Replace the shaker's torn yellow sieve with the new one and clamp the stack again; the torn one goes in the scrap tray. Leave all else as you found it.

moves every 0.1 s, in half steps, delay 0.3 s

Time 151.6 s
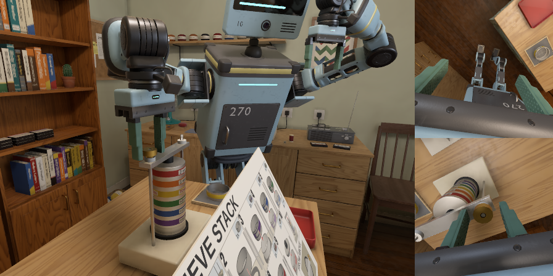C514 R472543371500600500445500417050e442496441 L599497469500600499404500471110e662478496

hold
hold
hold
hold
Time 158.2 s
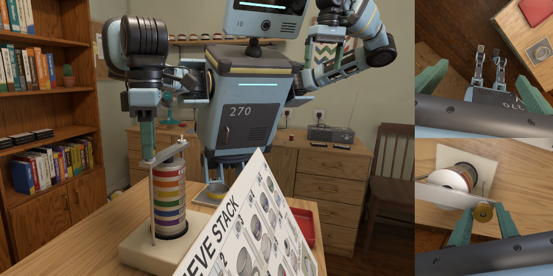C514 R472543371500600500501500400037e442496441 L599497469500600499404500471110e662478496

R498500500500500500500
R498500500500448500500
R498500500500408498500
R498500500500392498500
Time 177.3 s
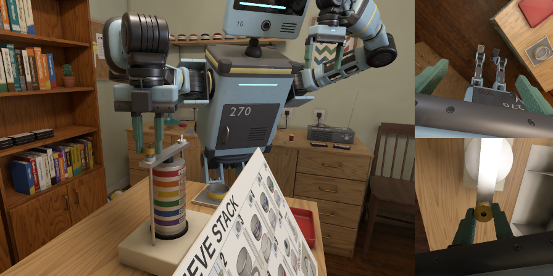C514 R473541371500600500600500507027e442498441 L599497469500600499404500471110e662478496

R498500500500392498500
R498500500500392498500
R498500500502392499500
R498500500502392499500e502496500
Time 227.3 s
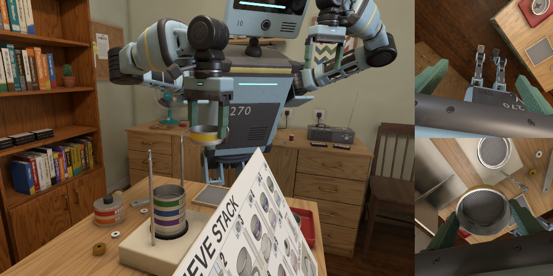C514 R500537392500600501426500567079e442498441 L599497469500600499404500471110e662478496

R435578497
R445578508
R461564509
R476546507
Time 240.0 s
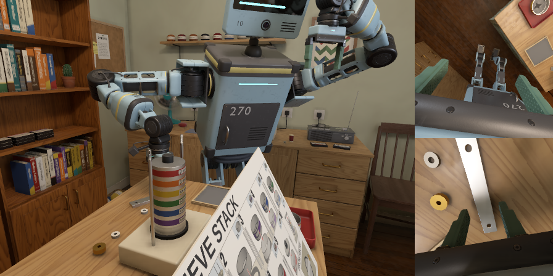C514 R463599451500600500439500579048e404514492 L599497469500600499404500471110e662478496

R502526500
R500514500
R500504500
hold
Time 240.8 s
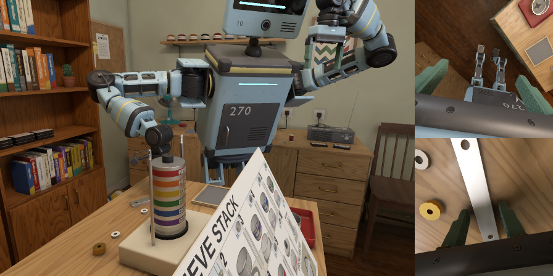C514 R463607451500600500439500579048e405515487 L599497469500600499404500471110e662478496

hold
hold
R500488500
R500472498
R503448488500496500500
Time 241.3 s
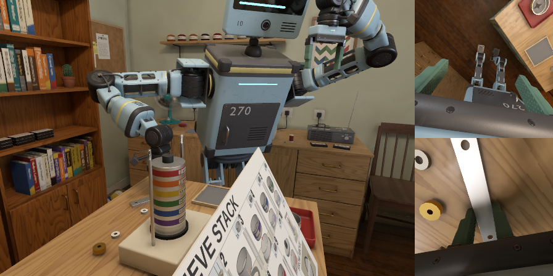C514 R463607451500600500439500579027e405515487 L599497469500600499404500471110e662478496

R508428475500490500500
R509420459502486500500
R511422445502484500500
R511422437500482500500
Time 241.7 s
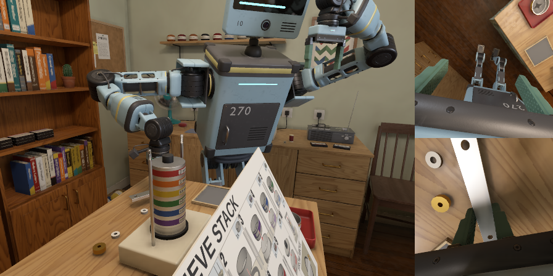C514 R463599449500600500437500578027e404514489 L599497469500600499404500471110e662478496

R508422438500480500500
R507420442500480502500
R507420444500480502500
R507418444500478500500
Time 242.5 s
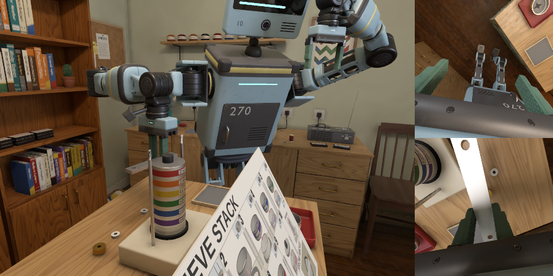C514 R467563424500600500417500556027e409512477 L599497469500600499404500471110e662478496

R521426437498484500500
R528436433500488500500
R535444428500492502500
R541468429
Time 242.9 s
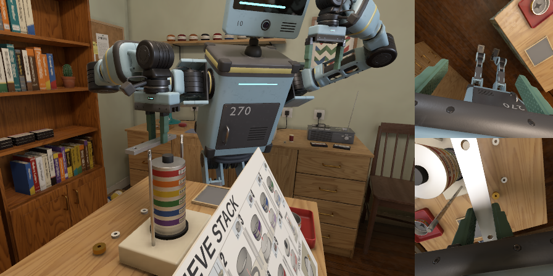C514 R470545411500600501410500543027e415507466 L599497469500600499404500471110e662478496

R543490438
R530506460498500500500
R515512481
R503510495
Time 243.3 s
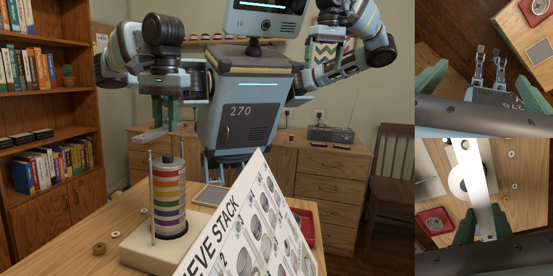C514 R478536396500600501408499538027e427501452 L599497469500600499404500471110e662478496

hold
R500500500
hold
hold
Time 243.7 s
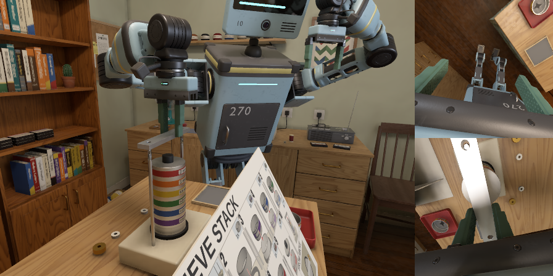C514 R481538392500600500408500538027e431501448 L599497469500600499404500471110e662478496

R500502500
R500506500500498500500
R500510500
R500514500
R500510500
hold
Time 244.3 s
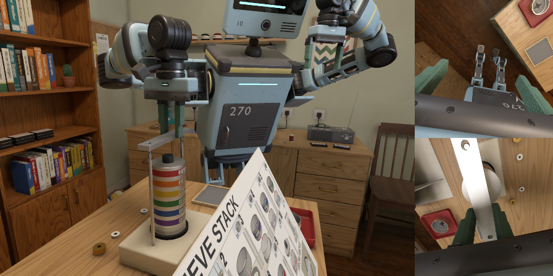C514 R481538392500600500407500538027e431502448 L599497469500600499404500471110e662478496

hold
hold
R500504500
R500508500
R500510500
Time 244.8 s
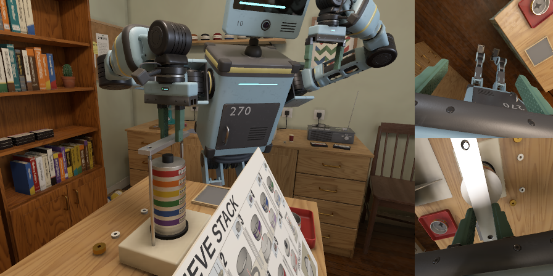C514 R481540392500600500407500538027e431502448 L599497469500600499404500471110e662478496

R500510500
R500512500
R500512500
R500510500
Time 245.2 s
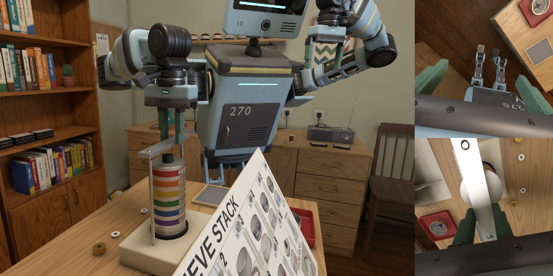C514 R481542392500600500407500538027e431503448 L599497469500600499404500471110e662478496

R500510500
R500512502
R500500500500500500500
hold
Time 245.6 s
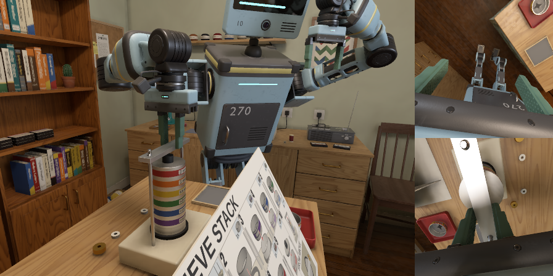C514 R481545392500600500407500538027e431504448 L599497469500600499404500471110e662478496

hold
hold
hold
hold
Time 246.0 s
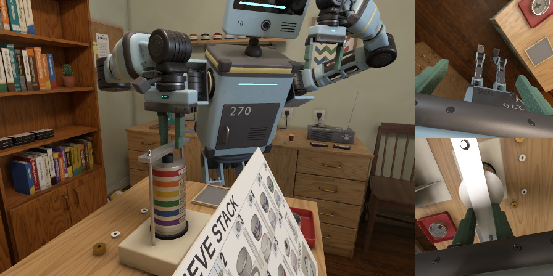C514 R481545392500600499407500538027e430504449 L599497469500600499404500471110e662478496

hold
hold
R500502500
R500504500
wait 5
R498506500
R500504502
hold
R502504500
R500500500500500500500
R500500500
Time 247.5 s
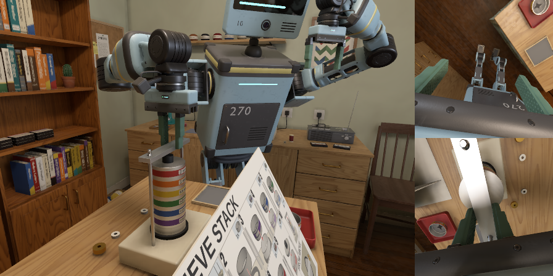C514 R481545392500600500407500538027e430504449 L599497469500600499404500471110e662478496

R500504500
R500506500502500500500
R500504500
R500504500
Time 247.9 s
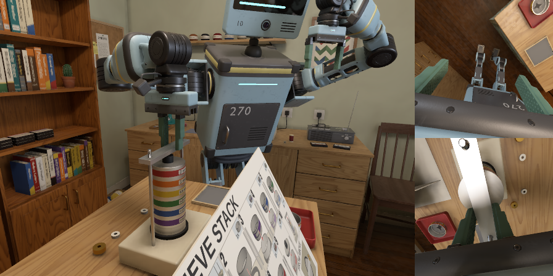C514 R481546392500600500407500538027e430504449 L599497469500600499404500471110e662478496

R500506500
R500506500
R500504500500500498500
R500506500
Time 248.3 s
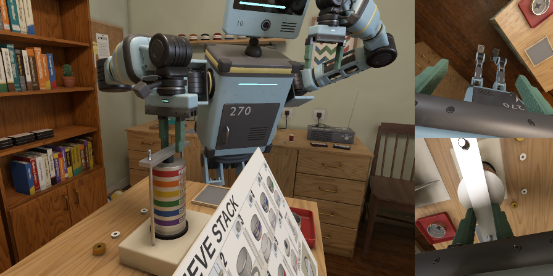C514 R481547392500600501407500538027e430505448 L599497469500600499404500471110e662478496

hold
R500508500502500500500
hold
R500506500
R500506500500500500500
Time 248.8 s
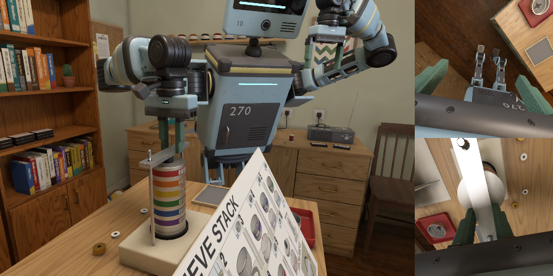C514 R481547392500600500407500538027e430505449 L599497470500600499404500471110e662478496

hold
R500500500
hold
hold
hold
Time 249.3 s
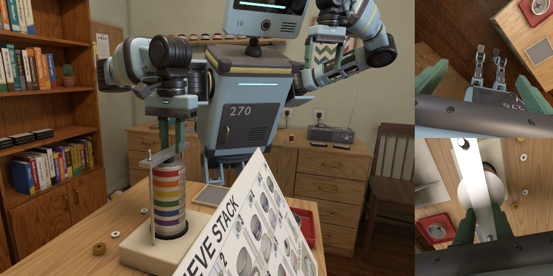C514 R481547392500600500407500538027e430505449 L599497470500600499404500471110e662478496

hold
R500500498500500500515
R500500498500500500512
hold
hold
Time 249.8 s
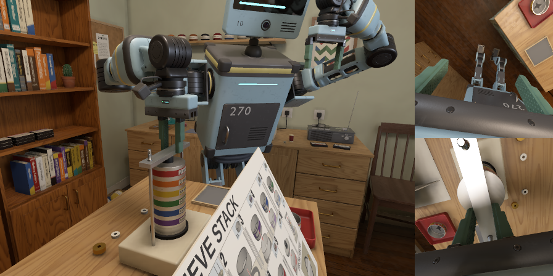C514 R481547392500600500407500538027e430505449 L599497469500600499404500471110e662478496

hold
hold
R500490502
R496478501
R479470501
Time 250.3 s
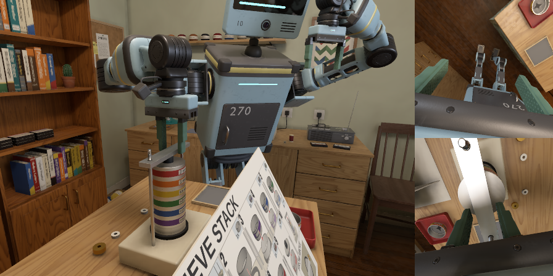C514 R481547392500600500407500538039e430505448 L599497469500600499404500471110e662478496

R460472503
R430484510500504500500
R406500517500508500500
R401524518500510500500
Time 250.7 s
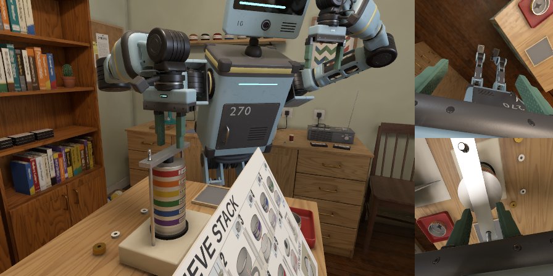C514 R479543392500600500407500538039e430504449 L599497469500600499404500471110e662478496

R410550516500512500505
R428574508500514500500
R446590502500516500500
R461598499500516502500
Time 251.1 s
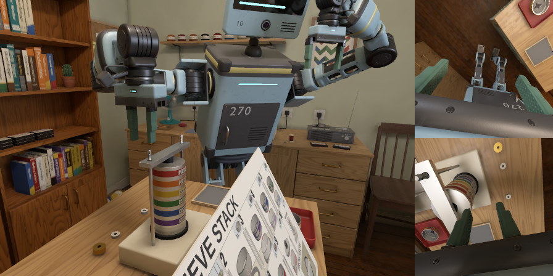C514 R461543395500600500409500542039e421506458 L599497470500600499404500471110e662478496

R472602498500516502500
R478604497500516500500
R482608498500514500503e500514500
R484606498498512500500e503512495
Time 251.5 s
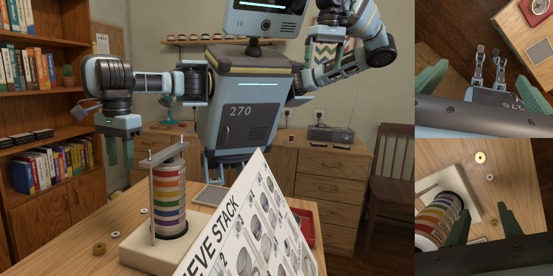C514 R448562396500600500415500552044e415511466 L599497469500600499404500471110e662478496

R486602499498510500495
R490584500500508500500
R494562501
R498534501
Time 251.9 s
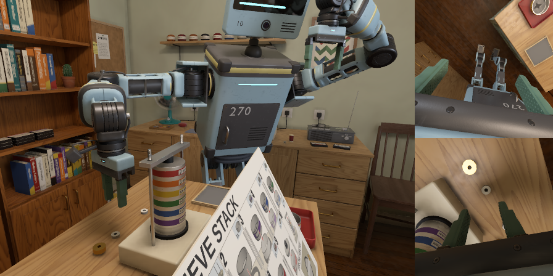C514 R444586395500600500421500561047e415515466 L599497469500600499404500471110e662478496

hold
hold
hold
hold
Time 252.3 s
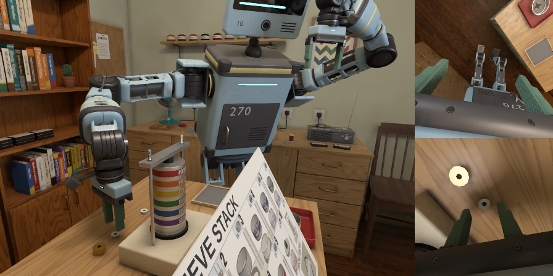C514 R442600396500600500423500564042e417518463 L599497469500600499404500471110e662478496

hold
R498512500
R498524500
R500526500
R502522500
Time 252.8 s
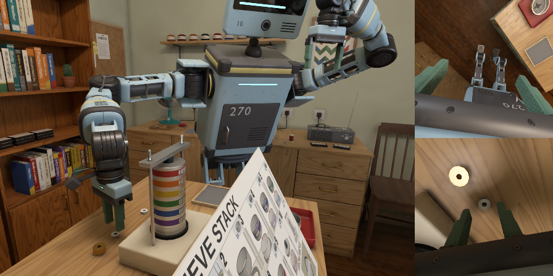C514 R442600396500600500423500564042e417518464 L599497469500600499404500471110e662478496

R500518500
R500516500
R500510500
R500504500
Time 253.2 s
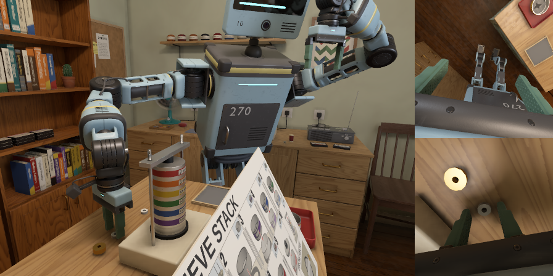C514 R442606396500600500423500564042e418520462 L599497469500600499404500471110e662478496

hold
R500500500500500500468
hold
hold
hold
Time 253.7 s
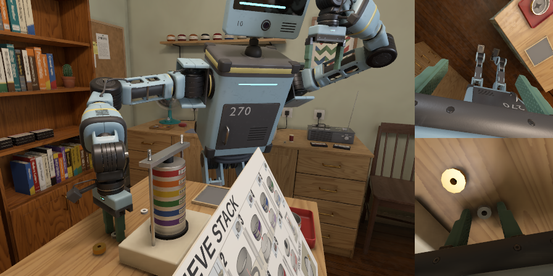C514 R442607396500600500423500564042e418520462 L599497469500600499404500471110e662478496

hold
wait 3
R500488500
R500472500
R503446495500498500500
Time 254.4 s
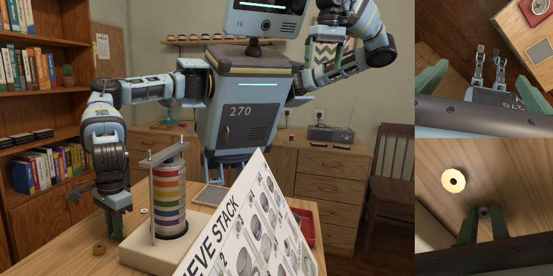C514 R442607396500600500423500564021e418520462 L599497469500600499404500471110e662478496

R507424489500496500500
R509412478500494500500
R512412468500492500500
R512412464500490500500
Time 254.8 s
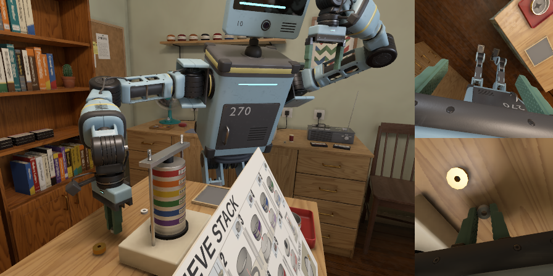C514 R442601395500600500423500564021e417519463 L599497469500600499404500471110e662478496

R512410464500490500500e518476473
R512410464502490500500
R514408466500490500500
R517410469500492500500
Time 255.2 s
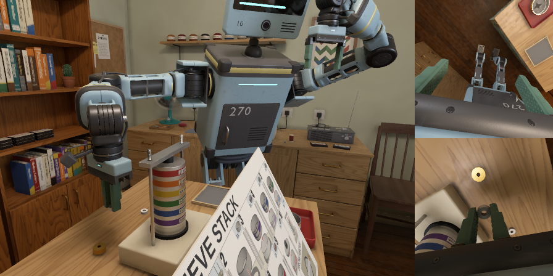C514 R445581389500600499419501559021e418515461 L599497469500600499404500471110e662478496

R521410470500492500500
R530412470500492500500
R536416469500492502500
R546422468
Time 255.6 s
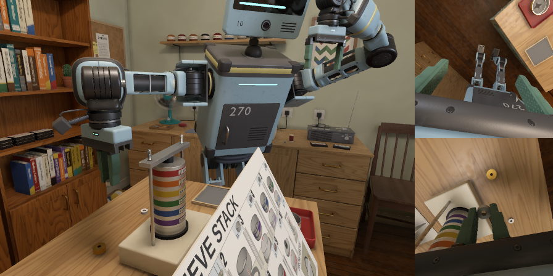C514 R448561381500600500415501553021e423510455 L599497469500600499404500471110e662478496

R557430468500498500500
R567448468e560468461
R568468471e560474463
R552492479e540488478
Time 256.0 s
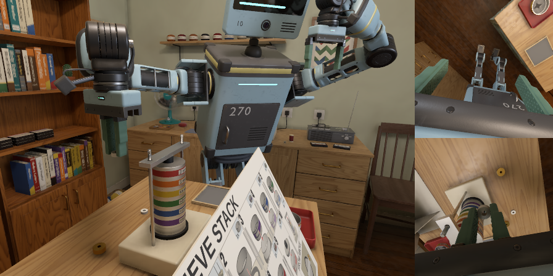C514 R454544375500600500413500548021e433503447 L599497469500600499404500471110e662478496

R529510488500500500500
R511512496
hold
L500500500
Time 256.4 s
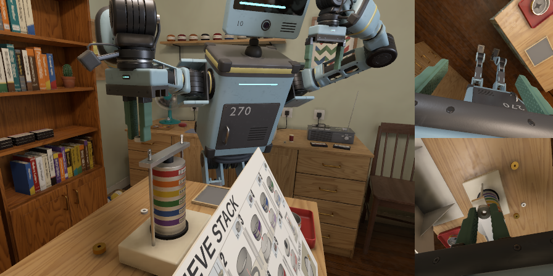C514 R469534368500600500412500548021e445498440 L599497469500600499404500471110e662478496

R500500500
R500502500
R504506507
R509508514
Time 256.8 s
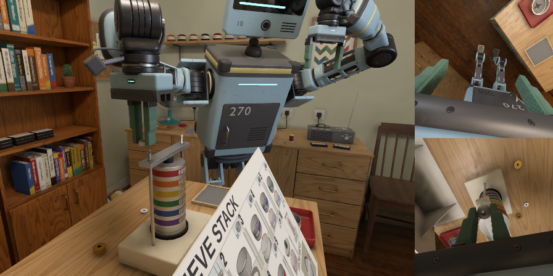C514 R471536368500600500412500548021e445499439 L599497469500600499404500471110e662478496

R507508514
R502510509
R501514502
R502516500
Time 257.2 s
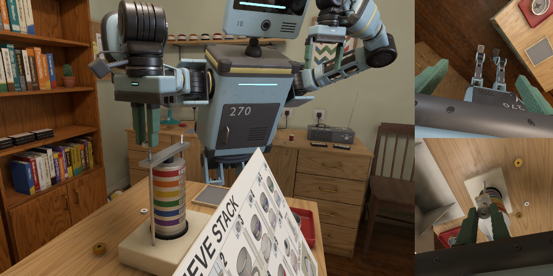C514 R472537370500600500412500548021e444499440 L599497469500600499404500471110e662478496

R500512500
hold
hold
hold
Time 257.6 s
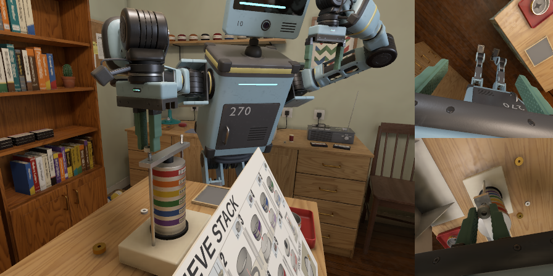C514 R472540371500600500412500548021e442501440 L599497469500600499404500471110e662478496

R500510500
R500522500
R500524500
R500516500
R500508500
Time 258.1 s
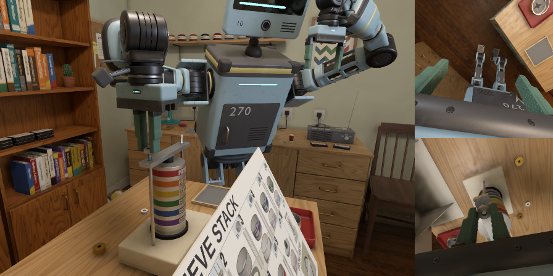C514 R472541371500600500412500548021e442501440 L599497469500600499404500471110e662478496

hold
hold
R500500500500500500514
R500500500500500500512
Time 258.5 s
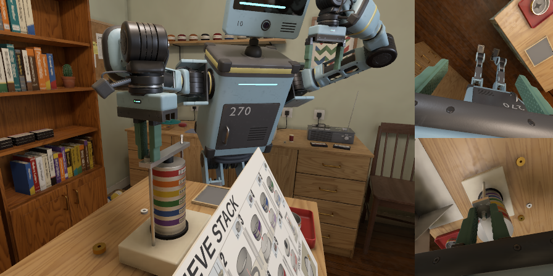C514 R472545371500600500412500548021e442503441 L599497469500600499404500471110e662478496

hold
hold
hold
hold
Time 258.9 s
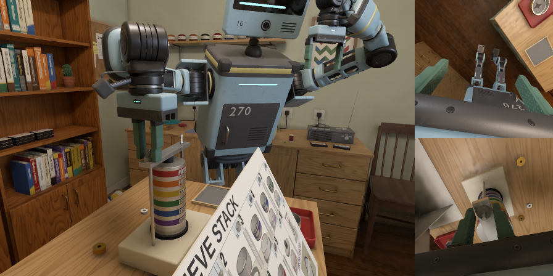C514 R472545371500600500412500548033e442503441 L599497469500600499404500471110e662478496

R500480500
R500462502
R498452518
R493458537
R481478563500498500500
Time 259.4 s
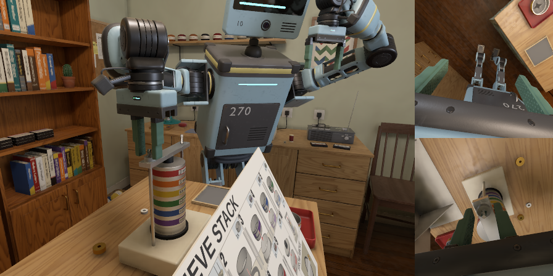C514 R472542371500600500412500548033e442502440 L599497469500600499404500471110e662478496

R468504585500494500503
R459530589500492500500
R456550584502490500503
R462566575502488500500
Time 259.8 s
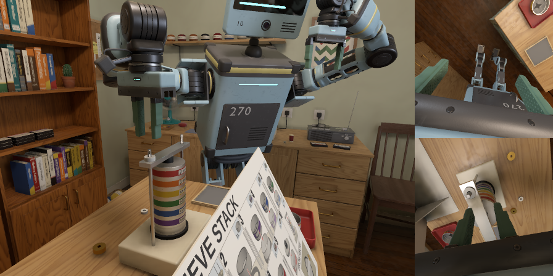C514 R470536381500600499412500547034e436500445 L599497469500600499404500471110e662478496

R467576570502488500500
R473586565502486500500
R480590561500486498503
R485592556500486498500
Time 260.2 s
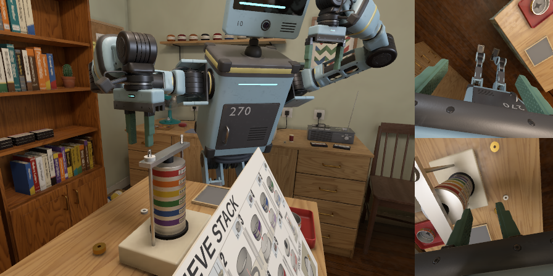C514 R461547399500600499408500540039e419507460 L599497469500600499404500471110e662478496

R488592551500486500500
R491596547500488500500
R494598546500490500500
R492600541
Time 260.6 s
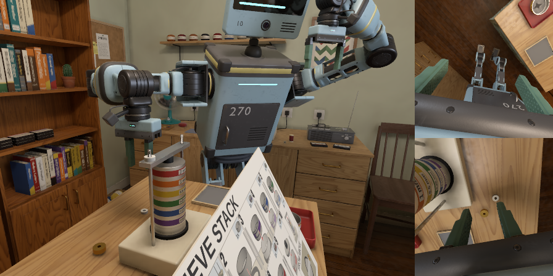C514 R457567412500600500404500529042e411512473 L599497469500600499404500471110e662478496

R494596536500498500500
R494582527
R495560519
R498532510
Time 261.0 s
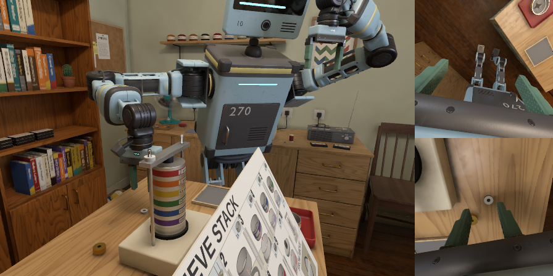C514 R455589422500600500403500524042e408514480 L599497469500600499404500471110e662478496

hold
hold
hold
hold
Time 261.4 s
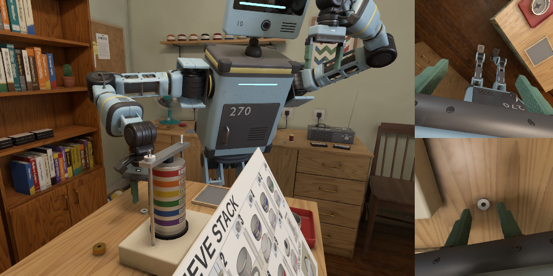C514 R454600425500600500403500523042e408515480 L599497469500600499404500471110e662478496

R500512498
R500526498
R500526500
R500520502
R500518500
